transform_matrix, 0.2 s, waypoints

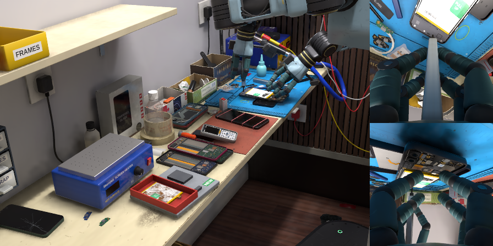R 378 -23 44, 54 46 -70, -66 75 -2, 20, tips 18 -18 131, 19 18 131, -19 18 131, -19 -18 131. L 503 18 81, 14 11 -98, -70 72 -2, 7, tips 19 13 131, 19 -10 131, -19 -4 129, -19 6 130. Base. Camera -528 1255 645, 66 -62 -42, -70 -71 -5
right matrix: -0.519 -0.659 0.544 0.378 -0.470 0.752 0.463 -0.023 -0.714 -0.016 -0.700 0.044; gripper: 0.020; thumb: 0.018 -0.018 0.131; index: 0.019 0.018 0.131; middle: -0.019 0.018 0.131; ring: -0.019 -0.018 0.131
left matrix: -0.702 -0.698 0.140 0.503 -0.690 0.716 0.108 0.018 -0.176 -0.021 -0.984 0.081; gripper: 0.007; thumb: 0.019 0.013 0.131; index: 0.019 -0.010 0.131; middle: -0.019 -0.004 0.129; ring: -0.019 0.006 0.130
base: 0.000 0.000 0.000

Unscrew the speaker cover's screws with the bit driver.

right matrix: -0.531 -0.659 0.533 0.379 -0.466 0.752 0.466 -0.023 -0.708 0.000 -0.707 0.033; gripper: 0.026; thumb: 0.021 -0.023 0.134; index: 0.019 0.019 0.131
left matrix: -0.700 -0.700 0.138 0.503 -0.692 0.713 0.110 0.019 -0.176 -0.018 -0.984 0.083; gripper: 0.000; thumb: 0.019 -0.002 0.125; index: 0.018 0.015 0.117; middle: -0.019 0.015 0.118; ring: -0.019 -0.015 0.118
